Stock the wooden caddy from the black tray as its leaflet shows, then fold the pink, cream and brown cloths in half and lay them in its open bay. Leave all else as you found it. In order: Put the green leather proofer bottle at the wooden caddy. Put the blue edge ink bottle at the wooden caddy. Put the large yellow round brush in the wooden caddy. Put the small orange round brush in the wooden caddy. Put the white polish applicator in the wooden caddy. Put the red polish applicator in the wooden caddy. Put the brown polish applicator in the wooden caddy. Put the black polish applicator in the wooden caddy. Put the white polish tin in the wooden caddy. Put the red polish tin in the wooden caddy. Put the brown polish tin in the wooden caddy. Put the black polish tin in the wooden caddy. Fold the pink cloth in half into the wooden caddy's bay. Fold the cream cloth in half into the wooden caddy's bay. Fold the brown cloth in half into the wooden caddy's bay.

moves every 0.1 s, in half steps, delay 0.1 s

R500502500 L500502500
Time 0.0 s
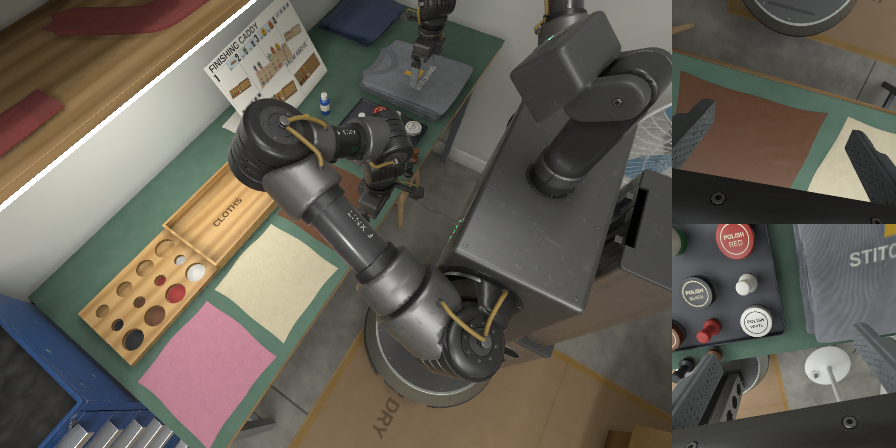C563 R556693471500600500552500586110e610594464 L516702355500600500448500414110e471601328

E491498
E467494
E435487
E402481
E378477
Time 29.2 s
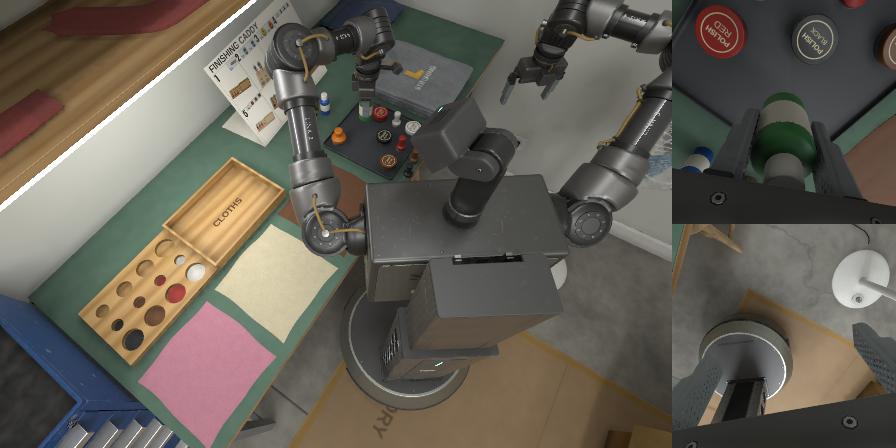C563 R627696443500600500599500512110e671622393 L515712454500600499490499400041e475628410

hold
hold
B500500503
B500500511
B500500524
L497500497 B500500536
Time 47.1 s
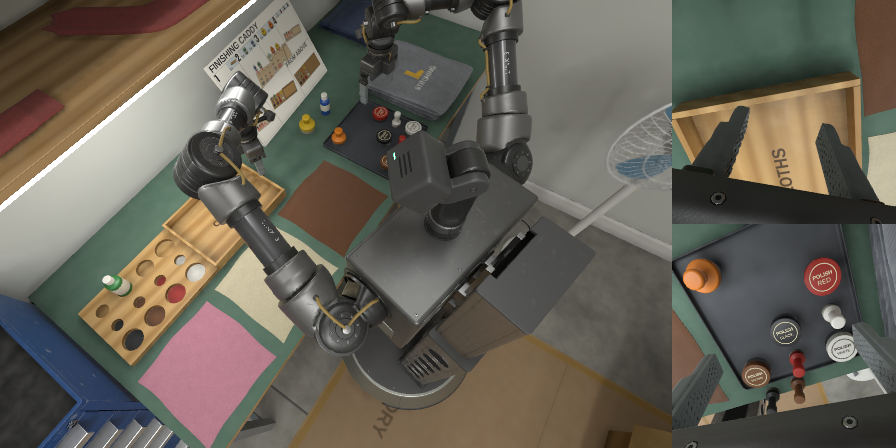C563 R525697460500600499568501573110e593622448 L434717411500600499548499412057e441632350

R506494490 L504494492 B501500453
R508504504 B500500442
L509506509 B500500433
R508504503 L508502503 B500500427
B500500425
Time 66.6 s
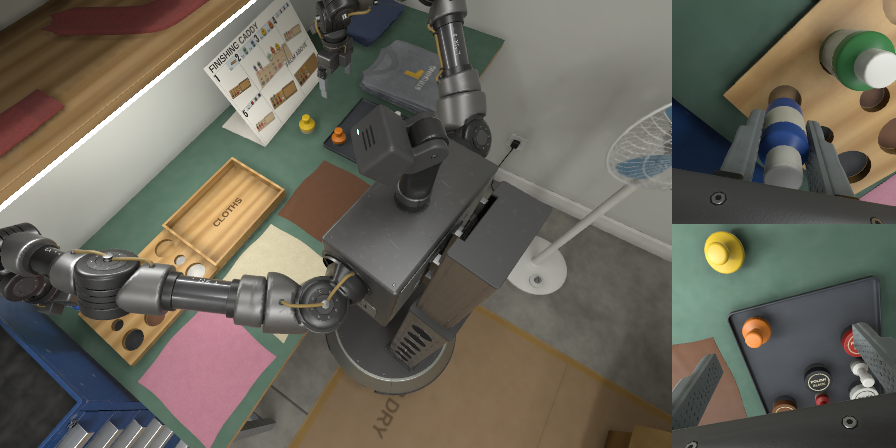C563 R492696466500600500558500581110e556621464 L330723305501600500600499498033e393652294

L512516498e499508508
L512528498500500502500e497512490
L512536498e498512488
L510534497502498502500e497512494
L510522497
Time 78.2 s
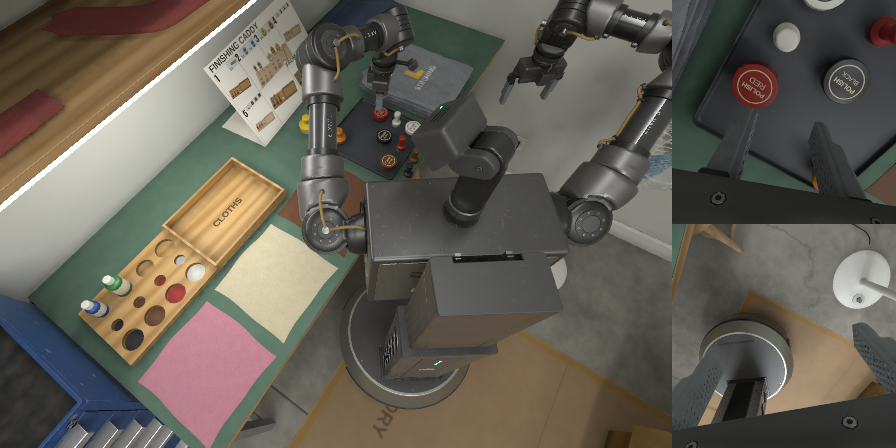C563 R625696444500600500599500512110e671622394 L526716465500600501478501402045e491632414

hold
hold
R502502496 L492502496
L476504499
L459508504500498500500
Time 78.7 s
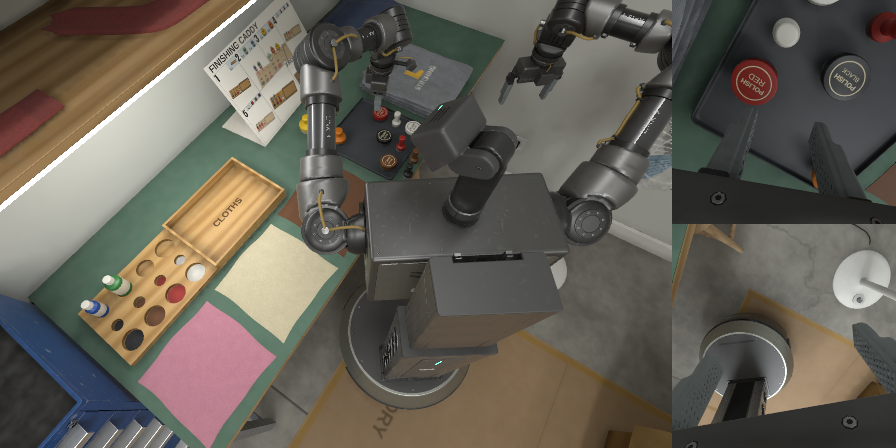C563 R625696443500600500599500512110e671622394 L523716465500600501478501402045e489632414

L450510503
L437510503
L424512503500498500500
L413514505
L405516505498498501500
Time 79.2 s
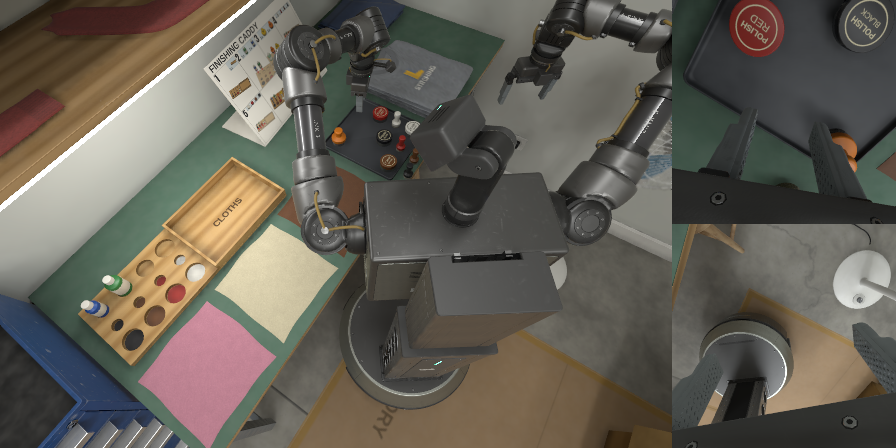C563 R625696444500600500599500512110e671622394 L504719467500600501480501402045e476632413

L403518500498498501500
L404518495
L412520488500498500500
L416520484
L431518483
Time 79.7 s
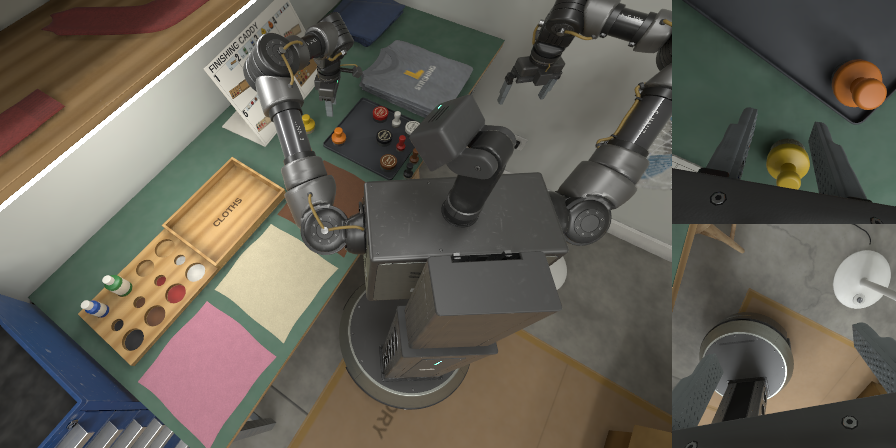C563 R625696444500600500599500512110e671622394 L481724466500600500481500402045e460634410

L443516482
L460514484e455530493
L473510486e463532497
L487506490
hold
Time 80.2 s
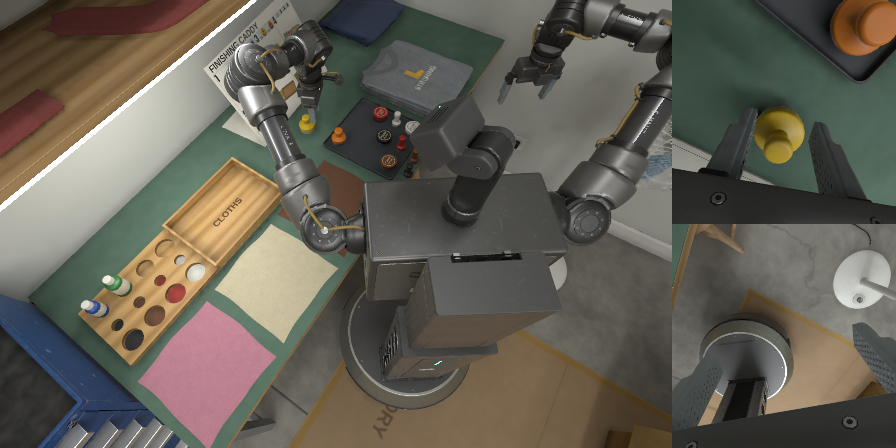C563 R625696444500600500599500512110e671623394 L472727463500600500481500402045e451637407

hold
hold
hold
hold
L505500496
L507500496
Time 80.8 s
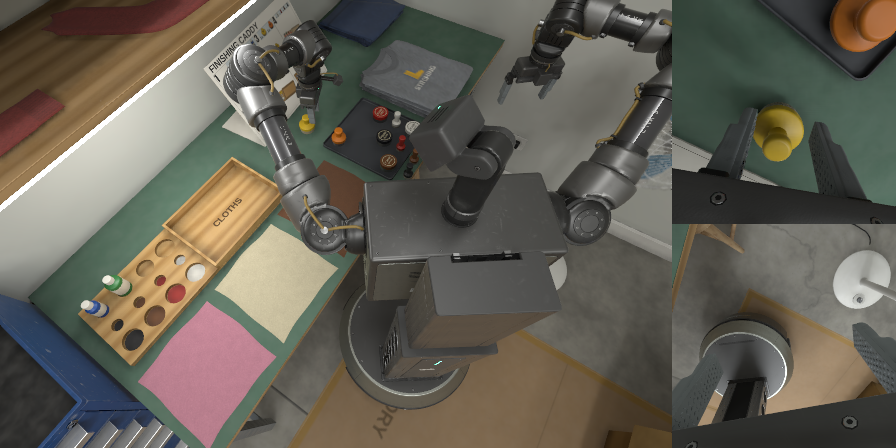C563 R625696444500600500599500512110e671622394 L472726463500600500481500402045e451637407

hold
hold
hold
L487514500
L473526502
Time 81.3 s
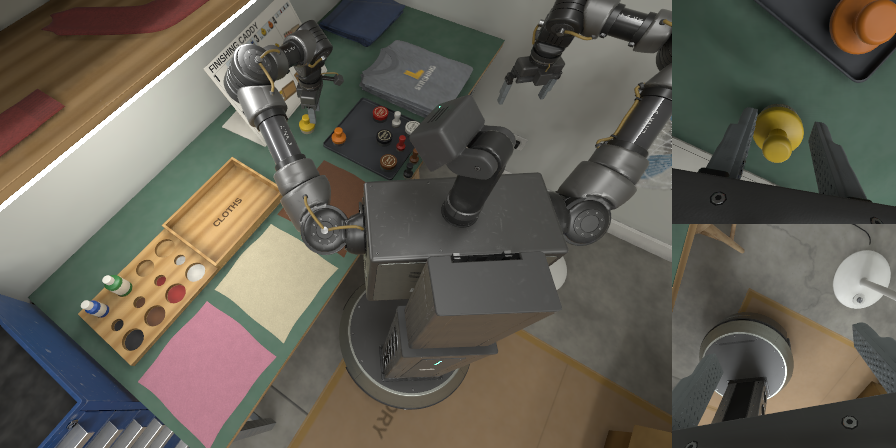C563 R625696444500600500599500512110e671622394 L472727464500600500481500402045e451637407

L464534504
L466532503
L477520501
hold
L503500497
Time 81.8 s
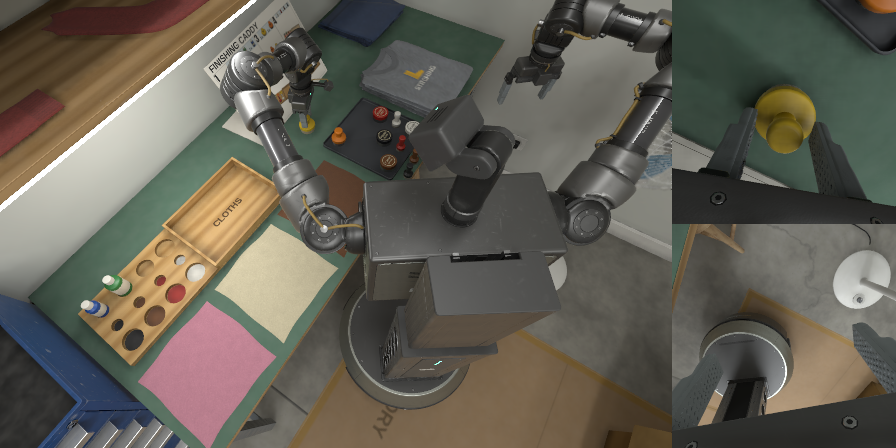C563 R625696444500600500599500512110e671622394 L465733465500600500481500402045e448641407

hold
hold
L505502496500500500494
hold
L505500496500500500494
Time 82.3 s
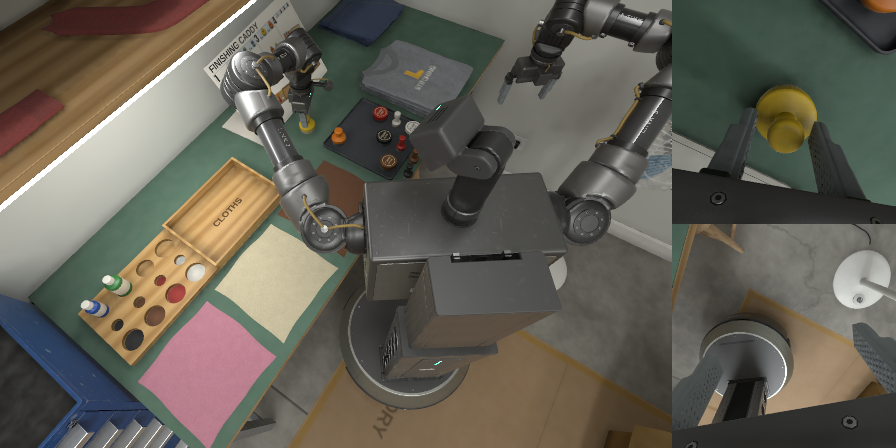C563 R625696444500600500599500512110e671622394 L465733465500600500481500402039e448641407

L503500495500500500494
L502500496
L502500496500500500494
hold
L505500496500500500494
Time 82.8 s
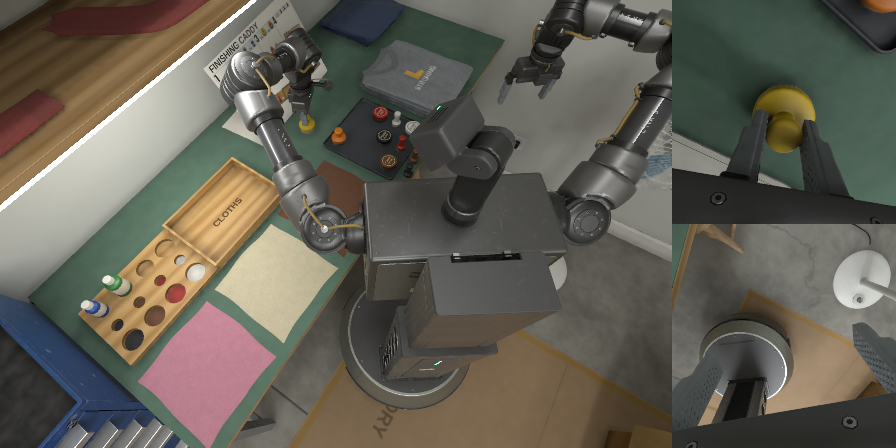C563 R625696444500600500599500512110e671622394 L465733465500600500481500402028e448641407

hold
L505500496500500500494
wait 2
L506492498
L510482497
L520470502
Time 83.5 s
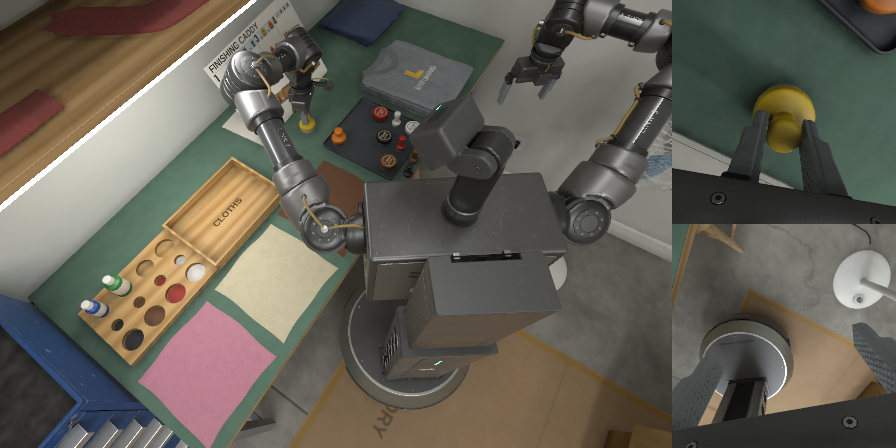C563 R625696444500600500599500512110e671622394 L465731465500600500481500402027e448640407

L531464505498498501500
L544460512498494501500
L557462518498492501500
L563464522500490500500
L567470524500490500500
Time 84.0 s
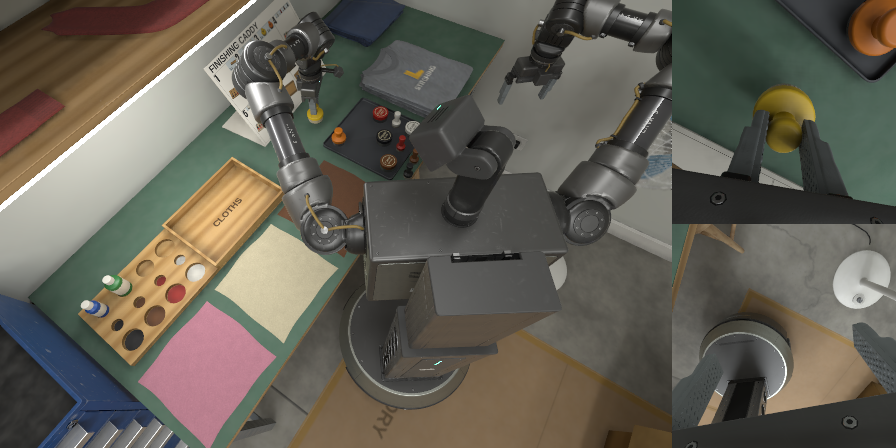C563 R625696444500600500599500512110e671622394 L476722470500600499485499401027e459636410

L559476521500492500500
L551482517500494500500
L539486512500494500500
L529492507
L517496501
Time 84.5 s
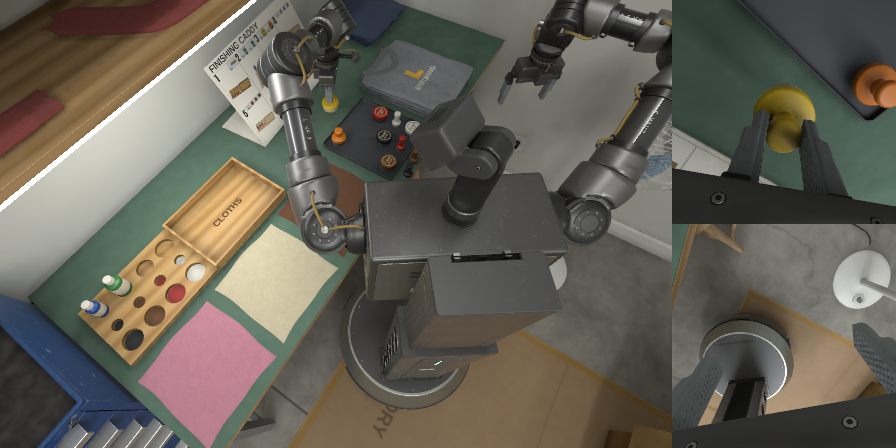C563 R625696444500600500599500512110e671622394 L487717475500600499491499400027e471635414

L509500498
hold
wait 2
L503502495500498500500
L502502493
hold
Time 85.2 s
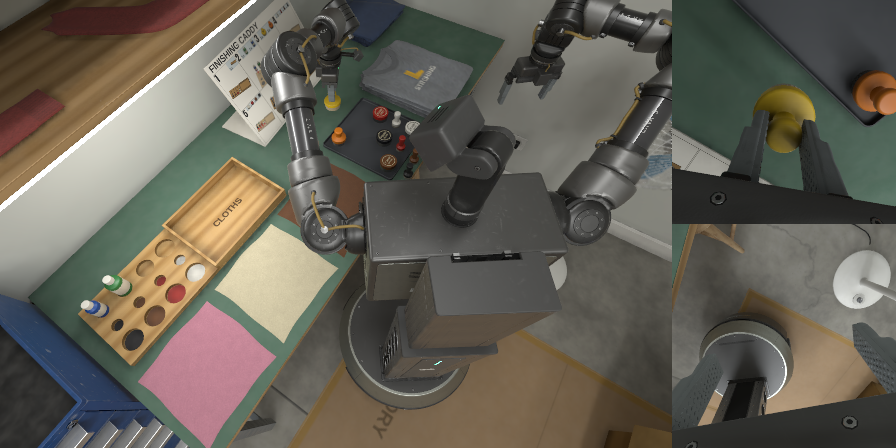C563 R625696444500600500599500512110e671622394 L488717475500600499492499400027e472635414

hold
hold
hold
B500500506
B500500517
B500500531
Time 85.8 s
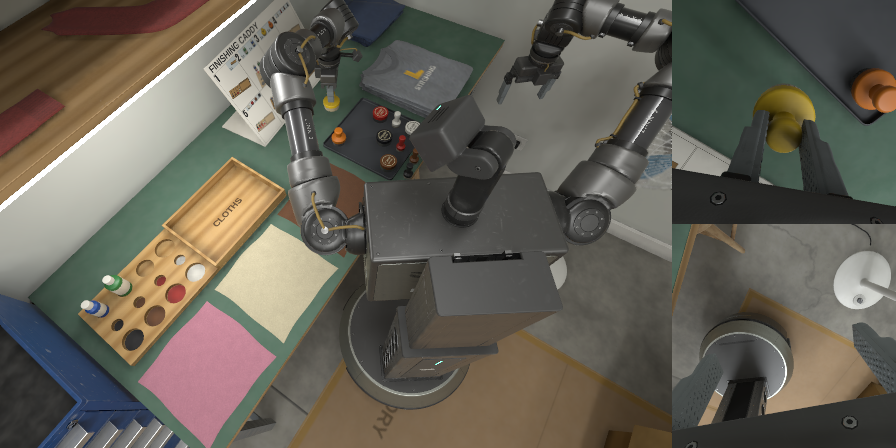C563 R623696445500600500599500514110e669623397 L485717473499600499494499400027e470635412

L496502495 B500500543
R498500497 L495504494 B500500553
R499502498 B500499560
B500499567
L503500494 B501499571
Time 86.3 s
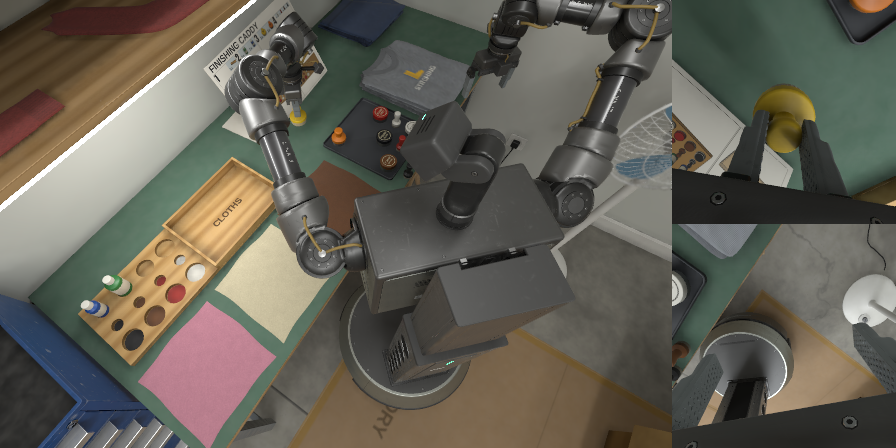C563 R593696456500600500594500534110e649622418 L452717455500600499515499401027e451635391

R504500498 B501499575
B501499575
B500499574
B500499570
B500499564
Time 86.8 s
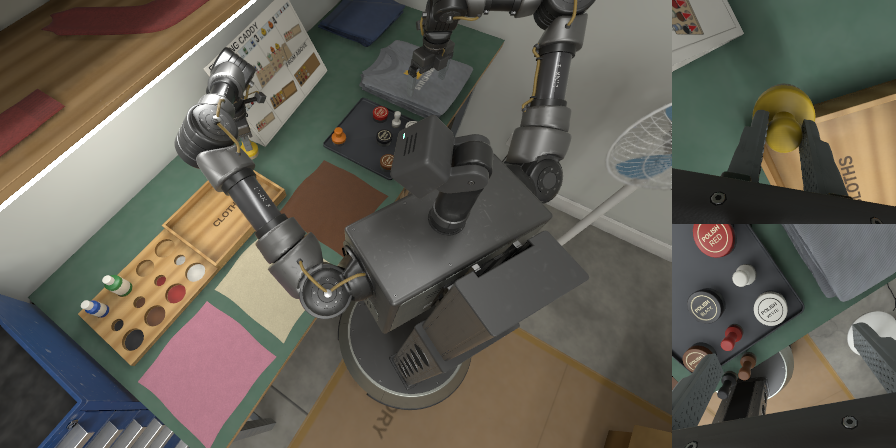C563 R551696460500600500581500559110e615622440 L416717419500600499542499409027e433635359

B500499557
B500499547
L508500499 B501499538
R508502499 B501499526
L508500502 B500499513
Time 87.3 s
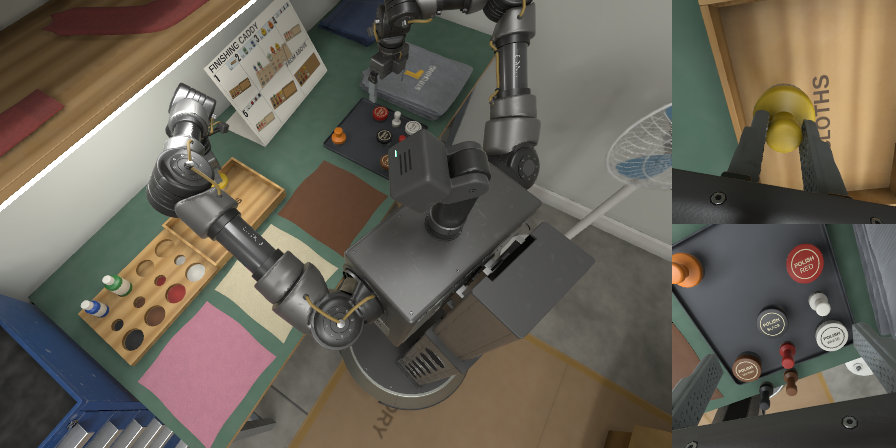C563 R527696457501600500570500572110e593622448 L401717395500600500556499417027e427635338

R510504502 L508502502
hold
R506502502
L504502498
hold
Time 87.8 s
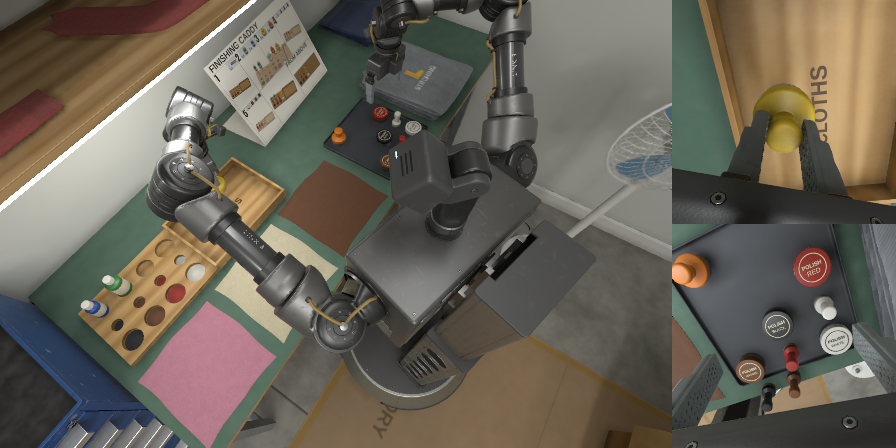C563 R527696458500600500569500572110e593622448 L400717394500600499557499418027e427636337

hold
hold
R504502498 L498500488500496500500 B500500500
L488500478500492500500
L476500464500486500500
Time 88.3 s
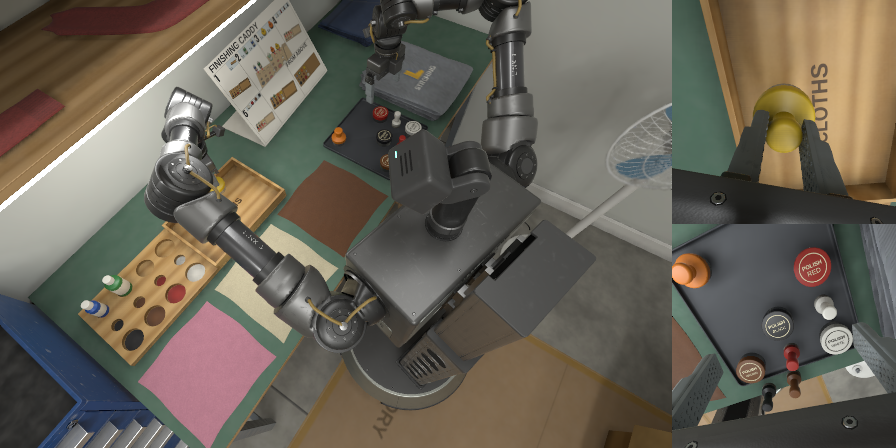C563 R527696457500600500569500572110e593622448 L399717393500600499559499419027e426635336

L467502452500482500500
L457500441500476500500
L447500431500472500500
L439500421500468500500
R504502500 L437502417500466500500
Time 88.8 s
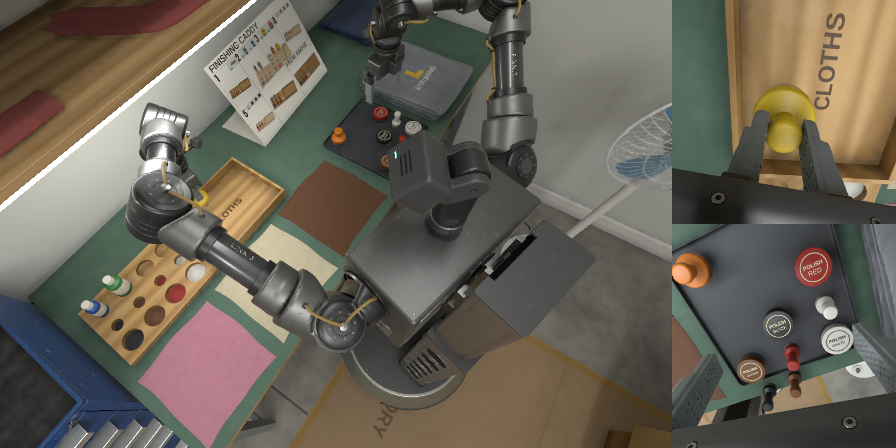C563 R527696457500600500569500572110e593622448 L386717378500600500574500433027e418636323

L435502413500464502500
L437500413498464502500
L445500423498466500500
L453502435500470500500
L463508444500478500500
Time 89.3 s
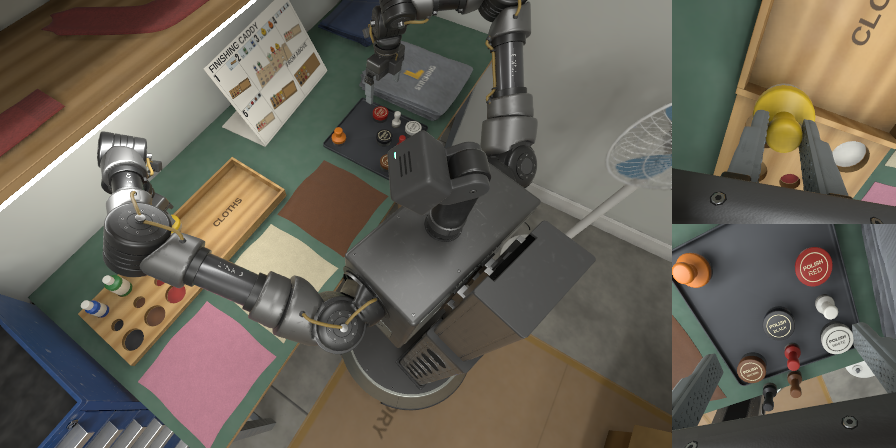C563 R527696457500600500569500572110e593622448 L370717359500600500590500457027e412637310

L469514450500486500500
L477516460
L488516470498496500500
L498510482
L506506492500498500500
